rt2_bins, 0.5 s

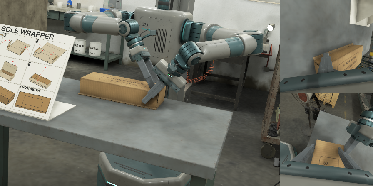R 587 233 897, 2 59 -80, 97 19 16, 102. L 685 244 854, 4 -58 -82, 20 -80 57, 0. Base. Camera 1965 804 1278, -87 -40 -27, -44 89 12

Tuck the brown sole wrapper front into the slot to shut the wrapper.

0 128 128 132 128 128 128 55 150 133 132 128 128 128 254 128 128 128
